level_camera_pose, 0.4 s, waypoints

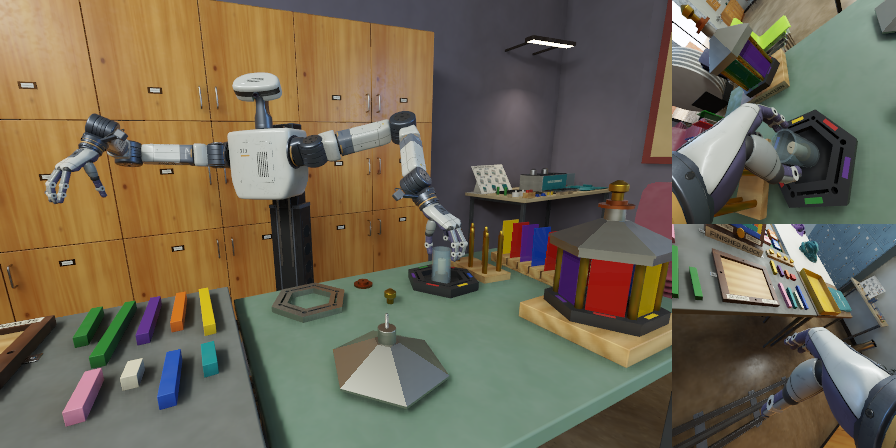R -734 86 906, 0 100 0, -36 0 -93, 96, tips 15 -12 123, 21 106 124, 4 106 125, -13 107 122, -28 104 102. L 291 277 854, 2 100 -1, -62 2 78, 66, tips 15 -6 124, 24 -87 126, 7 -87 126, -10 -40 63, -21 -39 59. Base. Camera 368, -1 21 98, 100 4 0
R316521476500600500464500407096t500500500i500500500m500500500r500500500l500500500 L573569463502600499438502578066t500500500i500500500m500500500r500500500l500500500 B500500500

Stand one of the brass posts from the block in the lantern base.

L573561463502600499438502578065t500499500r500500503l500500501
